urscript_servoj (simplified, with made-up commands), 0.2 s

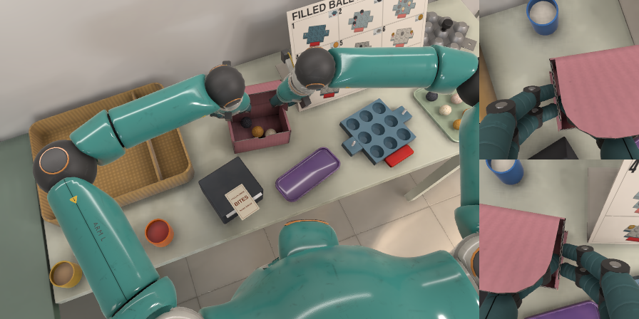R joints 96 50 -71 106 -104 83 -24, 513 -74 139, 35 6 -94, 20 -98 1, 0, tips 0 -6 145, 12 9 148, -12 6 146. L joints 99 49 -75 105 -103 80 -25, 516 63 136, 35 -6 -94, -23 -97 -2, 0, tips 0 6 145, 12 -10 147, -12 -6 145. Torso joints 471. Base. Camera 62 112 885, 40 -5 -92, -22 -97 -4
right: servoj([1.6788, 0.8781, -1.2321, 1.8557, -1.8180, 1.4465, -0.4155])
right: rq_move(255)
right: set_thumb([0.000, -0.006, 0.145])
right: set_index([0.012, 0.009, 0.148])
right: set_middle([-0.012, 0.006, 0.146])
left: servoj([1.7329, 0.8571, -1.3016, 1.8254, -1.7926, 1.4001, -0.4327])
left: rq_move(255)
left: set_thumb([0.000, 0.006, 0.145])
left: set_index([0.012, -0.010, 0.147])
left: set_middle([-0.012, -0.006, 0.145])
set_torso([0.471])
set_base([0.000, 0.000, 0.0000])

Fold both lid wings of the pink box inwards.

right: servoj([1.6708, 0.8687, -1.2741, 1.9823, -1.9962, 1.4589, -0.1967])
right: set_thumb([0.000, 0.008, 0.138])
right: set_index([0.012, -0.008, 0.140])
right: set_middle([-0.012, -0.002, 0.142])
left: servoj([1.7303, 0.8487, -1.3423, 1.9549, -1.9691, 1.4138, -0.2024])
left: set_thumb([0.000, -0.007, 0.139])
left: set_index([0.012, 0.006, 0.141])
left: set_middle([-0.012, 0.002, 0.141])
